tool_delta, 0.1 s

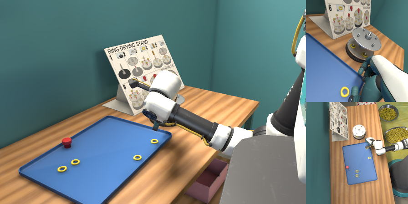R 17 444 824, -19 98 7, 31 -1 95, 18, tips 17 24 106, 17 70 108, 6 43 75, -10 40 66, -22 39 60. Base. Camera 502, 0 39 92, 100 0 0

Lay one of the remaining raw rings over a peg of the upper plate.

R498486514501484497501t500500500i500501500m501500500r500500500l500500500 B500500500
